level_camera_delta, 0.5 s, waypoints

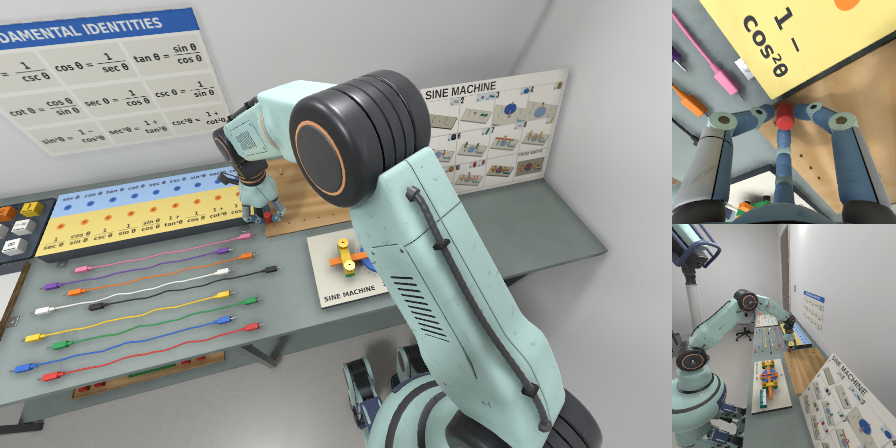R -186 602 422, 0 100 0, 73 0 68, 26, tips 0 -21 146, 18 10 147, -18 10 147. Base. Camera 635, 0 84 55, 100 0 0

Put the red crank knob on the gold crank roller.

R500502500500500500478t500504499i493496498m507496498 B500500500
